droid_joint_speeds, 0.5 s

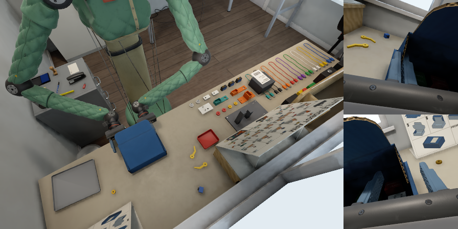R joints 0 52 -50 110 -68 -58 118, 611 -336 113, 99 -10 -5, -11 -99 -8, 69. L joints 37 15 -97 94 -52 -89 107, 631 -137 113, 100 2 -4, 2 -100 8, 2. Torso joints 941. Base. Camera 1050 -217 1033, -45 22 -87, 50 86 -4

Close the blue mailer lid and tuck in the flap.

[-0.04, 0.46, -0.14, 0.43, 0.37, 0.20, -0.59, 0.37, 0.00, 0.00, 0.00, 0.00, 0.00, 0.00, 0.00, 1.00, 0.000, 0.000, 0.000, 0.000]
